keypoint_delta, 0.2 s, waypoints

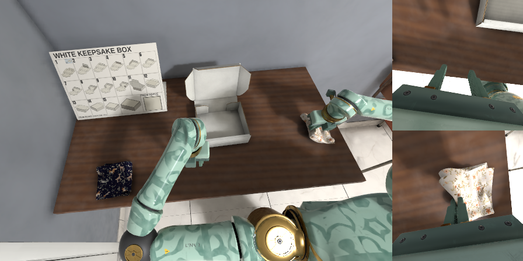R 472 713 421, 2 98 17, 100 -3 5, 3. L -30 639 240, 0 100 0, 100 0 0, 50. Base. Camera 764, -2 87 50, 100 2 0

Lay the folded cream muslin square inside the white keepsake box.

R504480501501499499492500499 L500500500 B500500500
